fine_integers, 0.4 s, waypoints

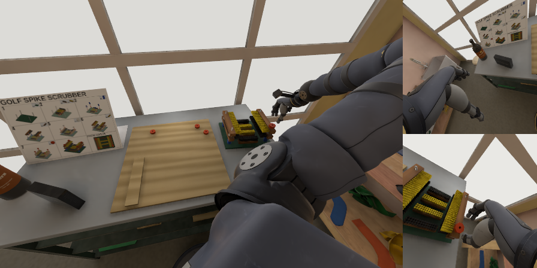R 135 -727 186, 0 0 -100, 52 -85 0, 41, tips 13 18 124, 24 74 125, 6 75 125, -10 41 62, -22 39 56. L 399 304 462, 0 0 -100, -100 0 0, 96, tips 15 12 123, 21 -106 124, 4 -106 125, -13 -107 122, -28 -104 102. Base. Head -52 44. Camera 99 -64 604, 44 -57 -70, -79 -61 0
13508,-72673,18635,30212,8568,66,4120,1335,1835,12364,2371,7438,12476,640,7471,12491,-1001,4099,6225,-2154,3900,5594,39936,30376,46184,22224,-22200,12,9600,1500,1195,12310,2112,-10564,12424,400,-10617,12530,-1256,-10692,12154,-2816,-10435,10223,0,0,0,-9131,7751

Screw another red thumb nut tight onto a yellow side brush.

13682,-72635,19171,30227,8595,59,4140,1440,1854,12411,2373,7454,12576,639,7555,12490,-999,4069,6613,-2076,3875,5881,40079,30312,46168,22227,-22198,10,9600,1499,1195,12310,2112,-10563,12425,400,-10616,12531,-1257,-10692,12153,-2817,-10435,10223,-7,0,3,-9126,7752
